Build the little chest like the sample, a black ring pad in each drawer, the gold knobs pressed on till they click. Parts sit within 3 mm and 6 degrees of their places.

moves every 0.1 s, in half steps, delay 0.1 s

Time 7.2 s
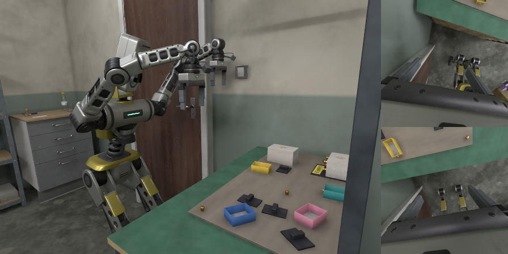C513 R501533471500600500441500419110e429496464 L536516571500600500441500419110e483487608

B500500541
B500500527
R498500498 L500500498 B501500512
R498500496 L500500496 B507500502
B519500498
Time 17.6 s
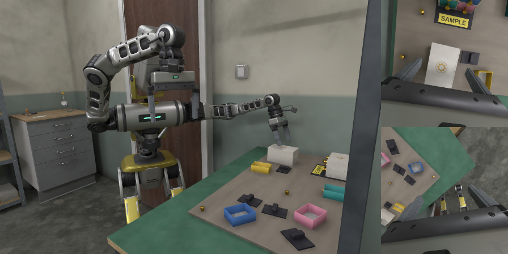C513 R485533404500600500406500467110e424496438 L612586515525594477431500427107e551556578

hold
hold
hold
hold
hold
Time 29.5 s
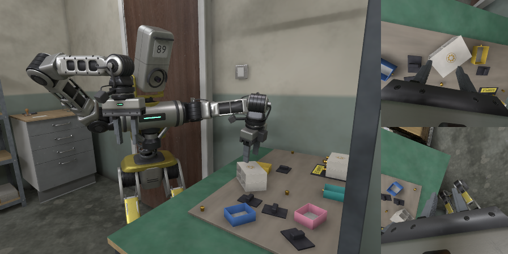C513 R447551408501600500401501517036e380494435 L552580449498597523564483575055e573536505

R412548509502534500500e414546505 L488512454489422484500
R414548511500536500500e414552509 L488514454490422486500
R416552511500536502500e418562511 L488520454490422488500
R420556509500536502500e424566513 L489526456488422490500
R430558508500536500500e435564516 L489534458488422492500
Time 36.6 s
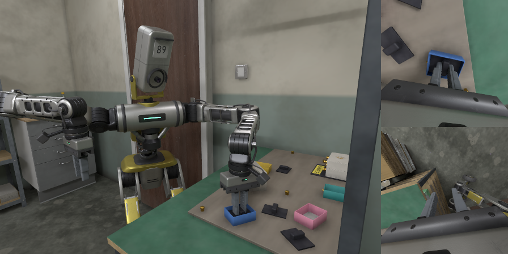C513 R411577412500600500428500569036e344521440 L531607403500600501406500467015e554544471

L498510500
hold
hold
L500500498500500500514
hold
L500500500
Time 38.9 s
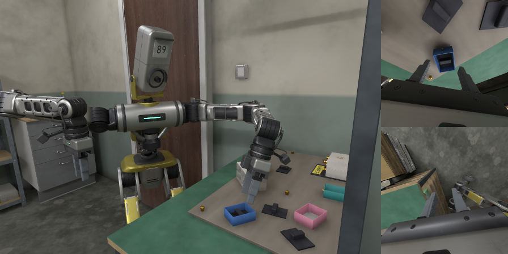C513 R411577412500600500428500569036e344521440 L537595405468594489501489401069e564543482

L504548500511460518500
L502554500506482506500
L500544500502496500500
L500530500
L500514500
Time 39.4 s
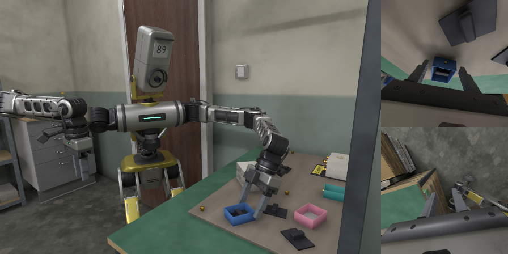C513 R411577412500600500428500569036e344521440 L539607405460591486533500406073e565549484

L500504500500500500480
hold
hold
hold
L498500502
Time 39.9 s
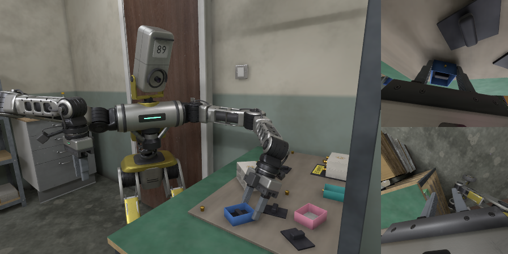C513 R411577412500600500428500569036e344521440 L539608405460591486533500406055e565550484

L498500502500500500497
L500500500
L502500500500500500497
hold
L500498500e500492498
L500486500500502500500
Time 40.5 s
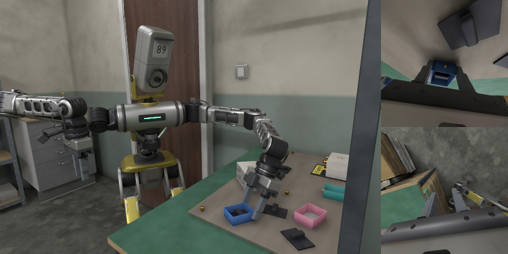C513 R411577412500600500428500569036e344521440 L539608405460591486533500406055e565550484

L498472500498506498500
L496460508490528490500
L493456516483552479500
L489460524479568471500
L483470529479576469500e508476514
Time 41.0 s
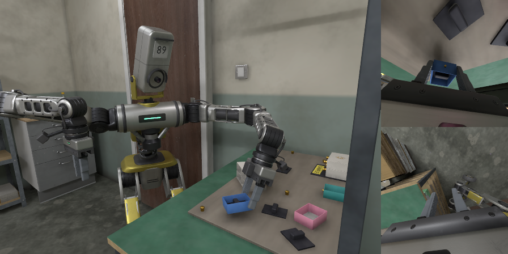C513 R411577412500600500428500569036e344521440 L537600408467593488507489401055e566546485

L481476533481578471500e506474510
L481478535485580471500
L479482539489580472500
L477482541491580474500
L477484543495580474500
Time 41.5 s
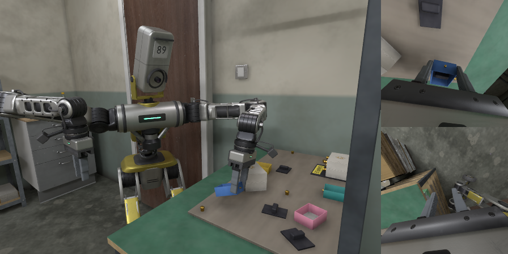C513 R411577412500600500428500569036e344521440 L532594417485599491435484426055e567540489

L477486543499580474500e498480500
L477486541501582476500e496476498
L477488541505582476500
L479492543507580476500
L479492543509580476500
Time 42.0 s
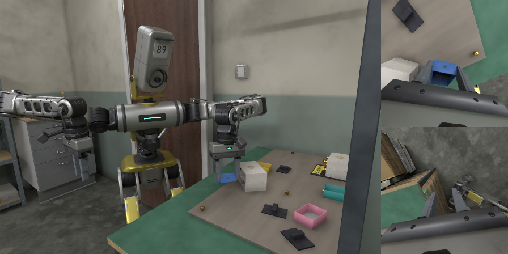C513 R411577412500600500428500569036e344521440 L526590429504600495400504492055e567535489

L481492543513582476500
L481492541517582477500
L483496541521580479500e485480481
L485498540523578479500
L487500538525578479500
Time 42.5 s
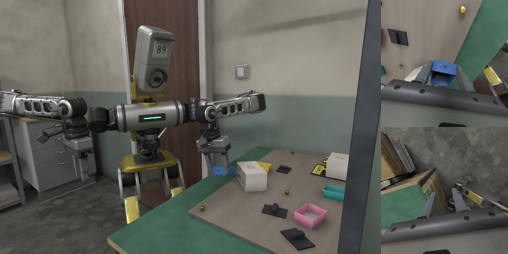C513 R411577412500600500428500569036e344521440 L521589440523597499425518563055e565532486

L491504536529578481500
L497508530531574483500e483484481
L501512524531566483500e483474483
L503510516522550487500e486482488
L504510510516532493500e494492494
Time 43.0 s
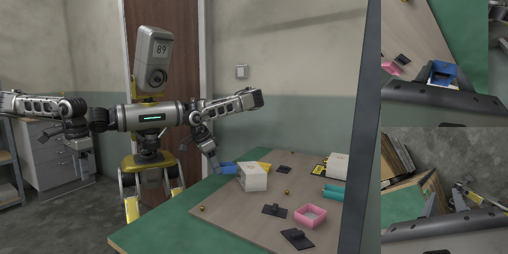C513 R411577412500600500428500569036e344521440 L520590448540592502483505599055e561528481

L504506504508514496500e500500498
hold
L500500500500500500500
hold
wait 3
L502506498500496506500
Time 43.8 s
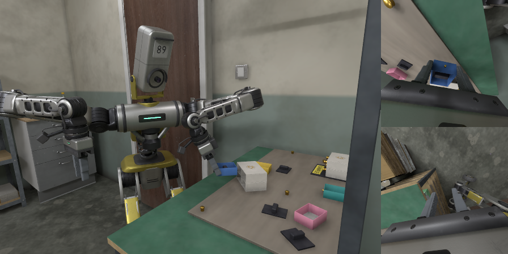C513 R411577412500600500428500569036e344521440 L520591449542591503493500600055e560527480

L506514496498492512500
L512520494497488518500
L516522495497484522500
L516516495497488518500
L514508496498492512500
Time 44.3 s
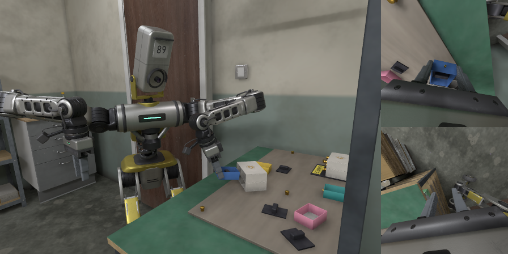C513 R411577412500600500428500569036e344521440 L522595448530595505485500599055e564531486

L514502498
L518500501
L516500503
L512498500
L508496498
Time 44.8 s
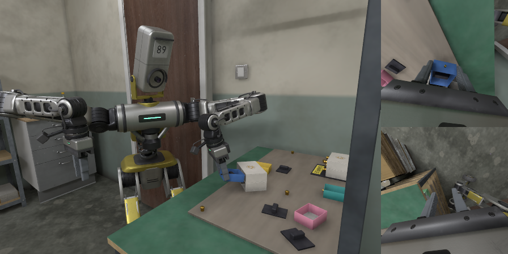C513 R411577412500600500428500569036e344521440 L527596448525597505481500598055e568533491

L506496496
L506502500502504492500
L508508504503510484500
L510512506503512482500
L512512508503512482500
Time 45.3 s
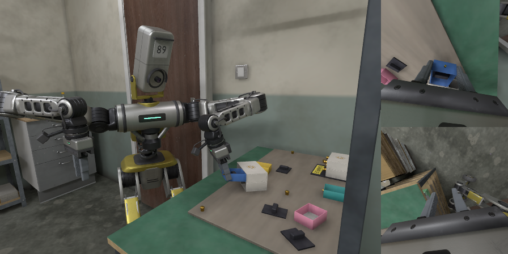C513 R411577412500600500428500569036e344521440 L529597448531595505485500599055e567533490

L516510509501510484500
L518506507500506488500
L522504505
L524502503
L526500503e511496522
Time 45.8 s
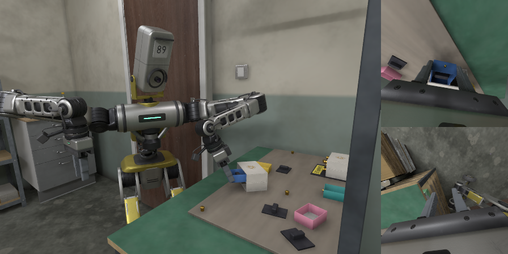C513 R411577412500600500428500569036e344521440 L533599449542591503492500600055e567533489

L526500503e509492522
L522500503e507496518
L516500501e506502512
hold
L502500500
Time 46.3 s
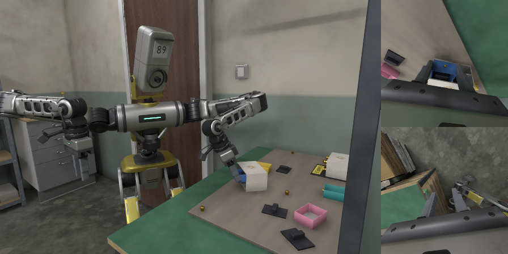C513 R411577412500600500428500569036e344521440 L539599450542591503492500600055e569532494

hold
hold
hold
L500500500500500500513
hold
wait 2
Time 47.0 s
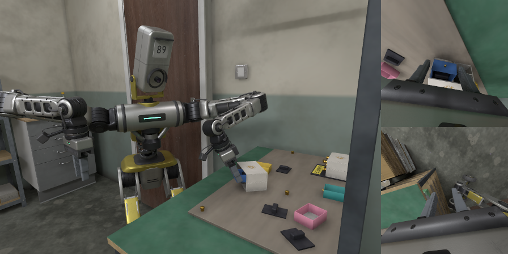C513 R411577412500600500428500569036e344521440 L539599450542591503492500600068e569533495

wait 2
L488500500
L476500497
L470500497500502500500
L474500497
L484500499
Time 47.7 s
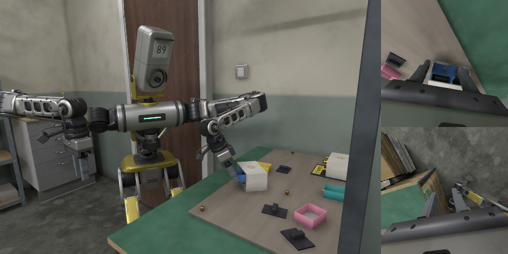C513 R410577412500600500428500569036e344521440 L535599449542591503492500600068e568532491

hold
hold
L500500500500500500460
L500500500500500500460
L500500500500500500465
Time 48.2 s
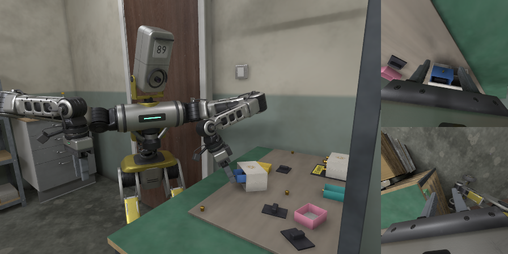C513 R411577412500600500428500569036e344521440 L533599449542591503493500600057e567532490

hold
hold
hold
L502500500
L508500500
L516500501
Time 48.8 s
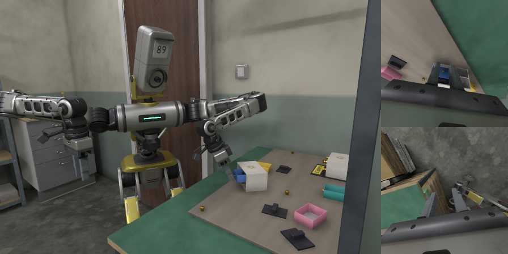C513 R411577412500600500428500569036e344521440 L533599449542591503493500600022e567532490

L526500503
L532500503
L532500501
L528500501
L520500501
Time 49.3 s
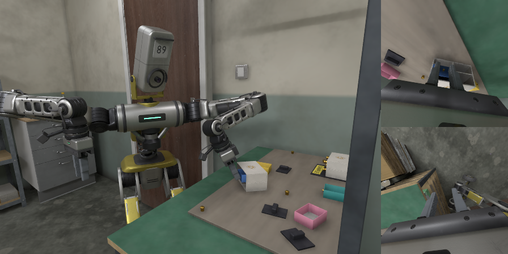C513 R411577412500600500428500569036e344521440 L540599450542591503493500600022e570533495

L514500500
hold
L502500500
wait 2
L492496500
L484490499
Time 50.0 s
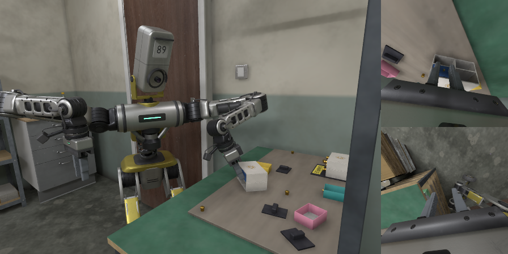C513 R411577412500600500428500569036e344521440 L543599450542591503493500600022e571534498

L476476499
L472462499
L480450497
L494446498
L500458500e496474506
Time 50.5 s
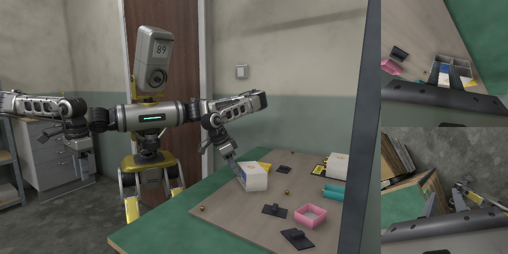C513 R410577412500600500428500569036e344521440 L538591450542591503493500600022e569530495

L500474500e498482504
L500488500
hold
hold
hold
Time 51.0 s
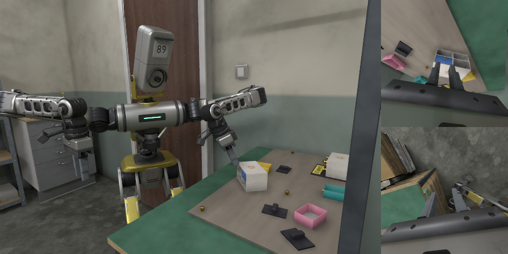C513 R411577412500600500428500569036e344521440 L538585450542591503493500600022e568527496

B500500496
B500500482
R498500500 B500500464
L498500498 B500500448
R498500502 B500500440
B500500440
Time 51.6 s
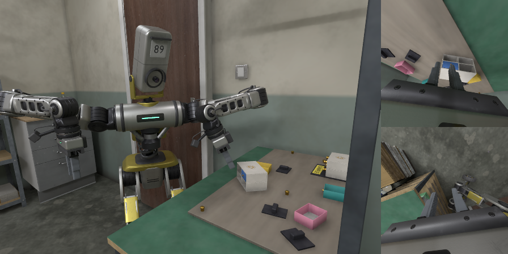C513 R401577416500600500435500576036e337521450 L531585441542591499502500600022e566527484

R500500500500502500500 B500500448
B500500462
R500500500500500500500 B500500480
R502500500
L502500502
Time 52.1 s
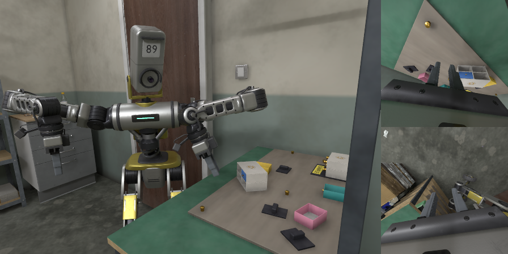C513 R384577425500600500449500586036e327521469 L517585428541591492519500598022e559527464

hold
hold
hold
L510502496498494502518
L524506491496486506500
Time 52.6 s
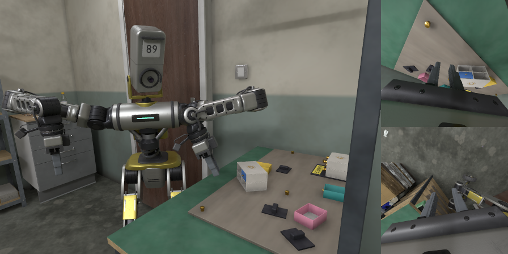C513 R385577425500600500448500586036e327521469 L518585428541591492518500598022e559527465

L545508481492474512500
L561510474487464518500
L575510468485454520500
L583510465485446522500
L585512463487440524500
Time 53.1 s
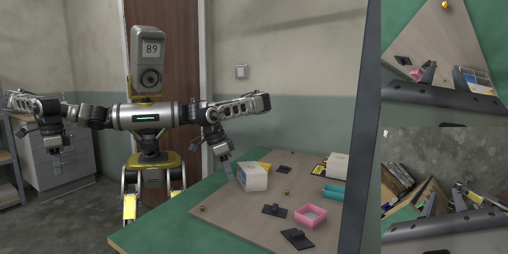C513 R385577425500600500448500586036e327521469 L530587423532595494491509599040e566531475

L585514465489438524500
L583516465491436524500
L581522467493436524500e506506512
L571530468495438522500
L557536474497442520500
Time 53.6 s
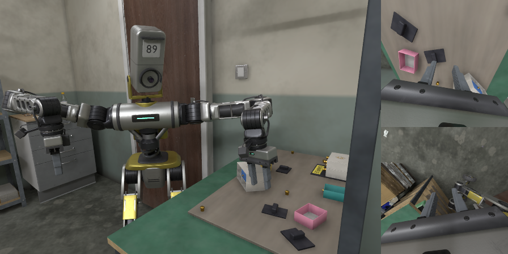C513 R385577425500600500448500586036e327521469 L553591413512599499436509576040e571536482

L535534485500456514500
L516526493500474508500
L504514496500488504500
hold
hold
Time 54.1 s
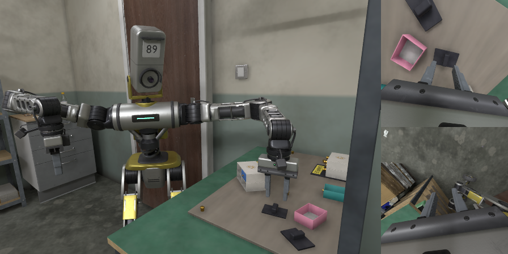C513 R385577425500600500448500586036e327521469 L562599410500600500413500549040e570539481

hold
hold
L500512500
L498524500
L496536500500502500500
L496540500
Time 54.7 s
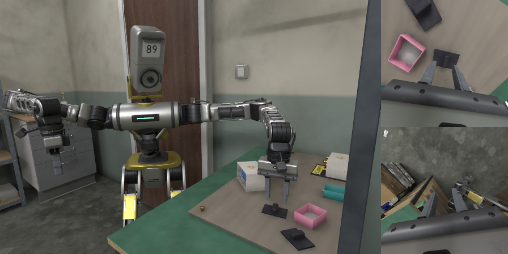C513 R385577425500600500448500586036e327521469 L562601410500600500413500549040e570539481

L498536500
L498524500
L500512500
L500504500
hold
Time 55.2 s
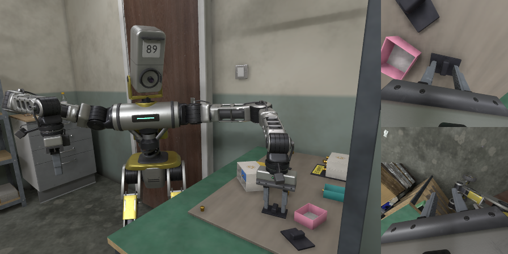C513 R385577425500600500448500586036e327521469 L561609409500600500413500550040e570542480

L500500500500500500472
hold
hold
hold
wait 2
L500486500
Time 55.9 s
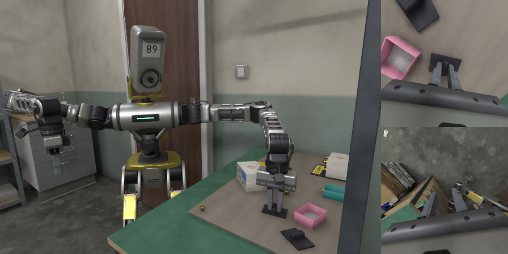C513 R385577425500600500448500586036e327521469 L561609409500600500413500550016e570542480

L502468498500496500500
L508444494498482498500
L520426487498464494500
L543422475496444492500e491468484
L561432464494428490500
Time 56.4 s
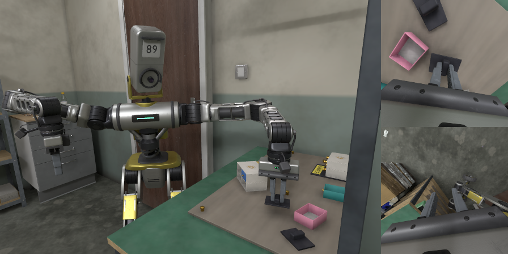C513 R385577425500600500448500586036e327521469 L563598408502600499407502538016e570539480

L571452458490422490500
L571472456488420490500
L567496460486424492500
L557516466486430492500
L539526479490450494500
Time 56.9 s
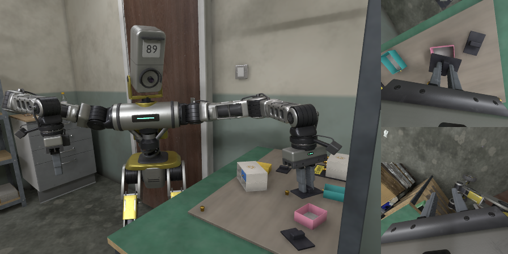C513 R385577425500600500448500586036e327521469 L581587398512599496405510469016e565535472

L518528489494470496500
L506518496
hold
L500500500500500500500
hold
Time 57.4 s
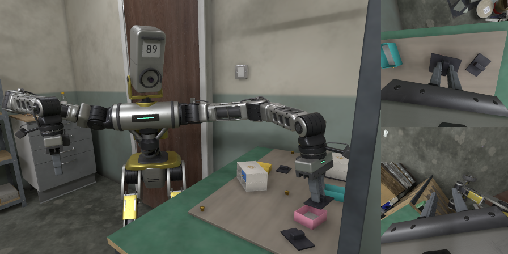C513 R385577425500600500448500586036e327521469 L586592395517598494417511445016e564537469

hold
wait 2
L488514510
L477528519
L483532517
L494528506e504504508
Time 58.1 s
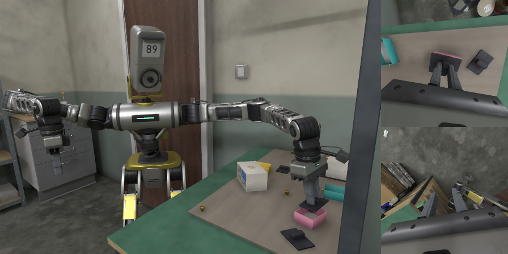C513 R385577425500600500448500586036e327521469 L583596397517598494417511445016e566538471

L500522500
L500516500
L498510500
L496506500
L494502502
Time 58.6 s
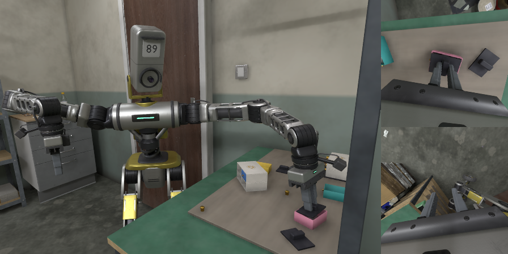C513 R385577425500600500448500586036e327521469 L583601397516598494417511445016e566539472

L494502502
L496504502502500508500
L498508500505500516500
L500514498507500520500
L502518498507500518500
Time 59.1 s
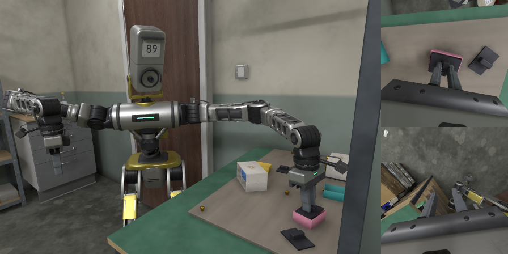C513 R385577425500600500448500586036e327521469 L582602398509600497417506445016e566540471

L502520500504500514500
L502520500502500508500
L502520500
L502518500
L502510500
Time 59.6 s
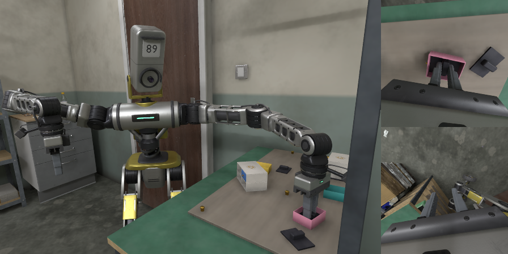C513 R385577425500600500448500586036e327521469 L582607398500600500416500445016e563543467

hold
hold
L500500500500500500514
hold
hold
hold
